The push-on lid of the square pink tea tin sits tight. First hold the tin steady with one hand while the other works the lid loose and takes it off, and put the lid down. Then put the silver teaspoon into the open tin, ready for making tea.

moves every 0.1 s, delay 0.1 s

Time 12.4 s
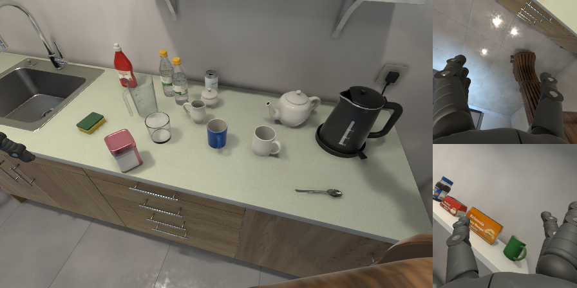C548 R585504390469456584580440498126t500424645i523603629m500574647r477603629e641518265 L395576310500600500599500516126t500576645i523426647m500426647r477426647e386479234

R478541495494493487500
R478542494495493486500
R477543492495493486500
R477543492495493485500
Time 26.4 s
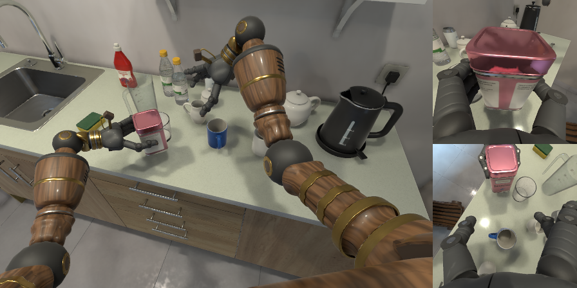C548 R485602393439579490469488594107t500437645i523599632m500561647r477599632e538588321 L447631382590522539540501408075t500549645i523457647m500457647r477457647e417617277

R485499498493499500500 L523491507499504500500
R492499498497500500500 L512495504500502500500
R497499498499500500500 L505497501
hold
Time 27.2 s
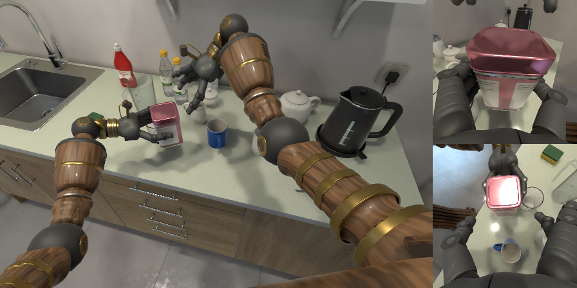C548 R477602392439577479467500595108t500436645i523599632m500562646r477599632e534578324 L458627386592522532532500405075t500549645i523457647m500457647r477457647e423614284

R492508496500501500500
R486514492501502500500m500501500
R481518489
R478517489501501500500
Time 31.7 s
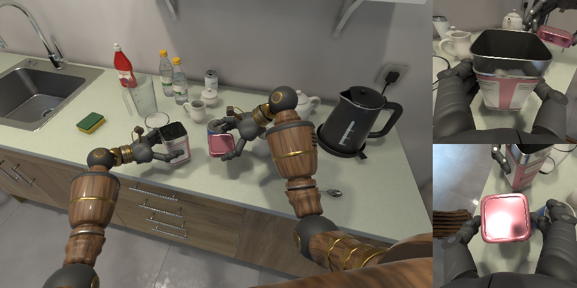C548 R508634369434575500491492599082t500450645i523577645m500550647r477577645e559625291 L463644381584522549551499414075t500549645i523457646m500457646r477457646e430627268

R524540482501503500500
R518537486500502500500
R513533491500502500500
R507526495
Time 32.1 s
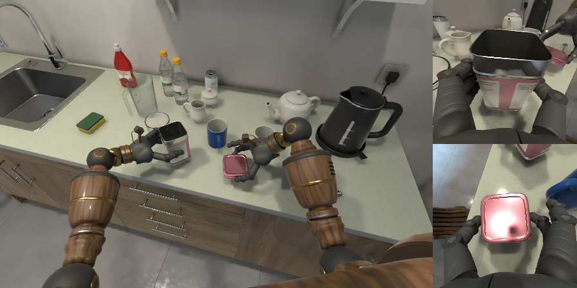C548 R519652361435576504495491599082t500450645i523577645m500550647r477577645e570631277 L463644381584522549551499414075t500549645i523457646m500457646r477457646e430627268

R502519498
R500512499500500499500
R500507499
hold
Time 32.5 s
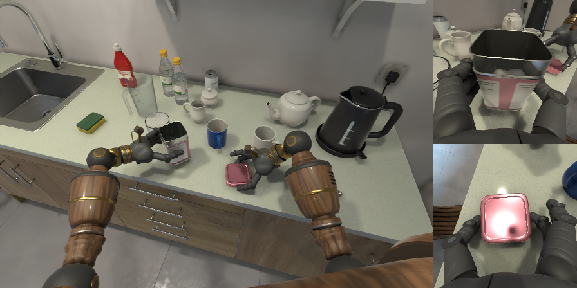C548 R521661360435576505496491600082t500450645i523577645m500550647r477577645e572632274 L463644381584522549551499414075t500549645i523457646m500457646r477457646e430627268

R500505500
hold
hold
Rt500525497m500459492
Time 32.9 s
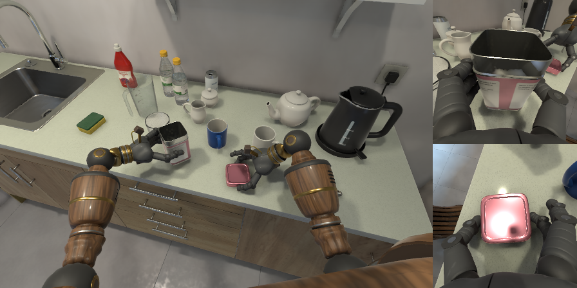C548 R521661361435576504496492600083t500450645i523577645m500550647r477578645e571632275 L463644381584522549551499414075t500549645i523457646m500457646r477457646e430627268

Rt500509500m500486500
Rt500499500m500501500
R500504499t500498500m500502500
Rt500497500m500502500
Rt500495501m500502500
Rt500488501i500512494m500508500r500510495
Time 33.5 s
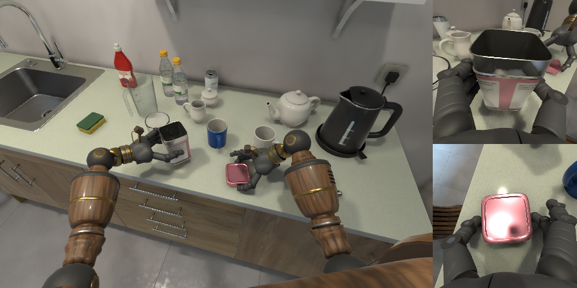C548 R521661361435576504496492600088t500449644i523577645m500554647r477578645e571632275 L463644381584522549551499414075t500549645i523457646m500457646r477457646e430627268

Rt500485501i500514492m500508500r500515492
Rt500482500i500514492m500505500r500516490
Rt500483498i500513491m500501500r500514491
R500505497t500485497i500510493r500510492
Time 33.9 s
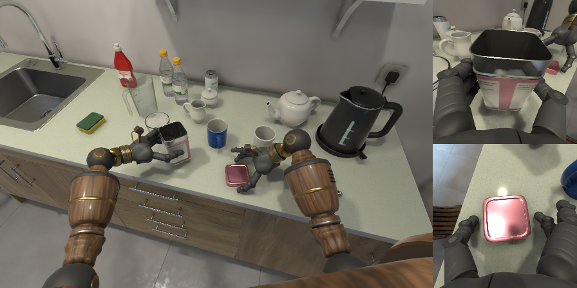C548 R521660361435576504497492600104t500439646i523592637m500561647r477593637e571632275 L463644381584522549551499414075t500549645i523457646m500457646r477457646e430627268

R500501497t500488497i500508493r500507494
R501495498i500505496
R502484498t500498499r500502498
R506477496501500499500t500509501m500496500r500505496
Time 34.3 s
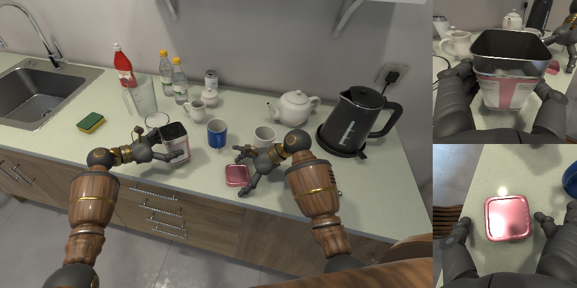C548 R521659360435576504497492600117t500427644i523601630m500561647r477598633e571632274 L463644381584522549551499414075t500549645i523457646m500457646r477457646e430627268

R513478491500500496500t500518502m500488500
R519483486500501493500t500516501m500488500
R526491481499502489500m500488500
R533498479498502486500t500506500m500488495
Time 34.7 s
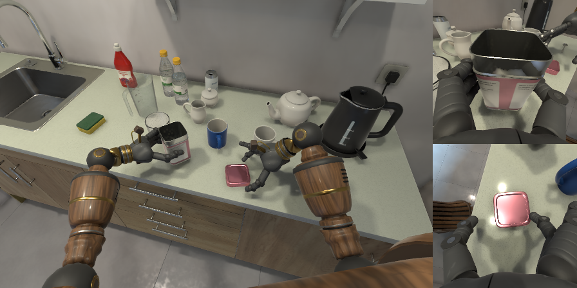C548 R528651356442581505497492600091t500442645i523602629m500550647r477601630e577632273 L463644381584522549551499414075t500549645i523457646m500457646r477457646e430627268

R538501482498503486500t500505500m500488491
R540503485498503485500t500507500m500487485
R541503489498504485500t500509500m500489489
R542502493498504486500t500511496m500490493
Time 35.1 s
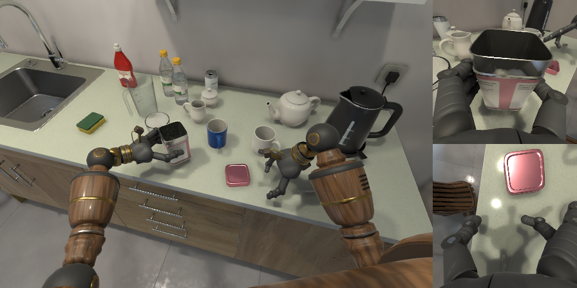C548 R545652348461592505500494600068t500448645i523602629m500533635r477602630e587630269 L463644381584522549551499414075t500549645i523457646m500457646r477457646e430627268

R543501496498504486500t500511492m500490498
R542501497499504486500t500510489m500489499
R538501498499504487500t500513487m500494500
R531500499499503489500t500511491m500495500
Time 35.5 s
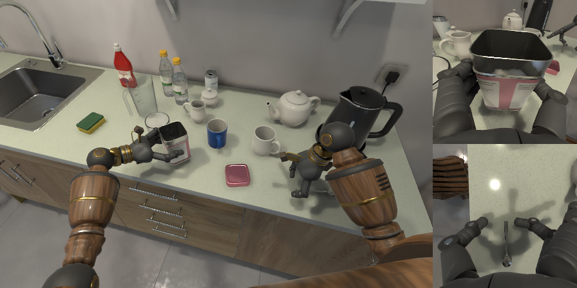C548 R565653347482598505506496600041t500462637i523602629m500521631r477602630e598626267 L463644381584522549551499414075t500549645i523457646m500457646r477457646e430626268

R521499499499502493500t500508495
R513499499500502496500t500506498
R506500499500501498500t500505500
Rt500508500
